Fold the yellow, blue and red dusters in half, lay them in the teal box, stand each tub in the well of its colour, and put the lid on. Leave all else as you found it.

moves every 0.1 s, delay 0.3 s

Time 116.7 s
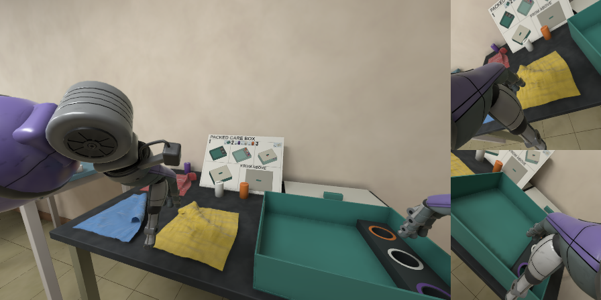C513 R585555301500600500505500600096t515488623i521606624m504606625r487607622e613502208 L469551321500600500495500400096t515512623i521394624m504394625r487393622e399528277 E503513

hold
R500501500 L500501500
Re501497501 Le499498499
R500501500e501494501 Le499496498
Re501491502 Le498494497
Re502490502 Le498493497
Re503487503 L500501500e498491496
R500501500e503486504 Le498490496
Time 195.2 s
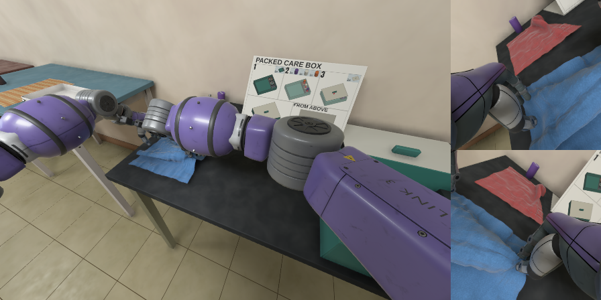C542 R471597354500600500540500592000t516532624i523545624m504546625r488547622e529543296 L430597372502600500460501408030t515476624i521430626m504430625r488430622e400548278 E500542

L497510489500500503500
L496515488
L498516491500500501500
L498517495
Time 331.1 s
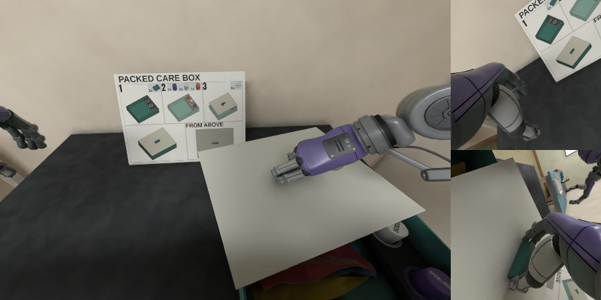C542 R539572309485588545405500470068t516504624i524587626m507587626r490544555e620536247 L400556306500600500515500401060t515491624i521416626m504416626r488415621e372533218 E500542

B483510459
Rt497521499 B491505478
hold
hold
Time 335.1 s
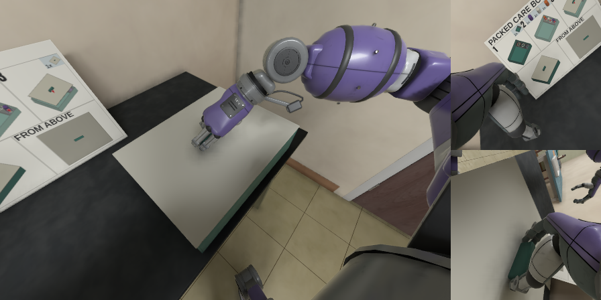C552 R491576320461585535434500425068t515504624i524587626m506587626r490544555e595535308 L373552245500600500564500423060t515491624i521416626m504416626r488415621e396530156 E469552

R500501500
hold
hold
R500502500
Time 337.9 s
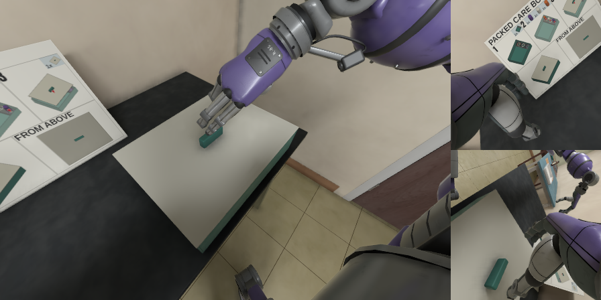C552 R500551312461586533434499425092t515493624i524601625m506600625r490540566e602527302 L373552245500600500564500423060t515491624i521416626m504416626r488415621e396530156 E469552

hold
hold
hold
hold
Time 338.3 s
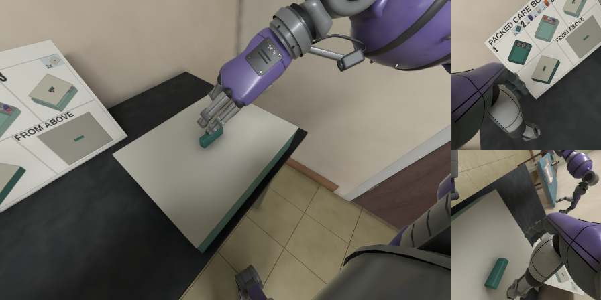C552 R500551312461586533434499425092t515493624i524601625m506600625r490540566e602527302 L373552245500600500564500423060t515491624i521416626m504416626r488415621e396530156 E469552

hold
hold
hold
hold
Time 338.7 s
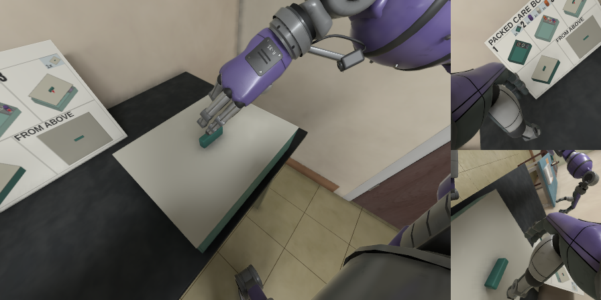C552 R500551312461586533434499425092t515493624i524601625m506600625r490540566e602527302 L373552245500600500564500423060t515491624i521416626m504416626r488415621e396530156 E469552

done
